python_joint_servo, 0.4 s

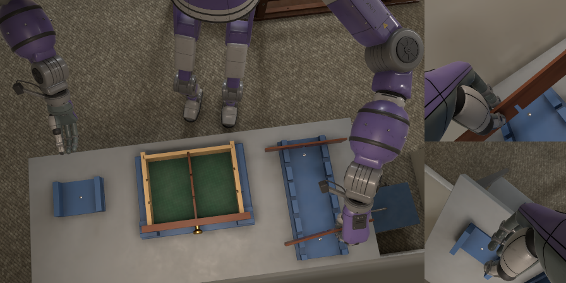R joints 34 75 -56 110 28 -31 -138, 468 -334 111, 94 27 -20, -17 -15 -97, 16, tips 15 31 125, 22 62 125, 4 62 125, -12 63 122. L joints 59 58 -56 73 48 -46 38, 558 440 104, 2 1 -100, -96 -29 -2, 0, tips 17 -39 124, 22 -55 127, 4 -53 125, -13 -51 121. Torso joints 515. Base. Camera 622 112 1193, -22 -4 -98, -16 99 0
right.servo_j([0.590, 1.303, -0.972, 1.925, 0.486, -0.537, -2.404])
right.gripper.move(0.016)
right.move_thumb(0.015, 0.031, 0.125)
right.move_index(0.022, 0.062, 0.125)
right.move_middle(0.004, 0.062, 0.125)
right.move_ring(-0.012, 0.063, 0.122)
left.servo_j([1.028, 1.012, -0.975, 1.272, 0.835, -0.810, 0.658])
left.gripper.move(0.000)
left.move_thumb(0.017, -0.039, 0.124)
left.move_index(0.022, -0.055, 0.127)
left.move_middle(0.004, -0.053, 0.125)
left.move_ring(-0.013, -0.051, 0.121)
torso.move(0.515)
base.move(0.000, 0.000, 0.000)

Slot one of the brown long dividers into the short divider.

right.servo_j([0.590, 1.303, -0.972, 1.925, 0.487, -0.538, -2.405])
right.move_index(0.022, 0.063, 0.125)
left.servo_j([1.084, 1.067, -0.940, 1.367, 0.882, -0.928, 0.640])
left.move_thumb(0.015, -0.061, 0.114)
left.move_index(0.021, -0.046, 0.124)
left.move_middle(0.005, -0.048, 0.122)
left.move_ring(-0.012, -0.048, 0.120)
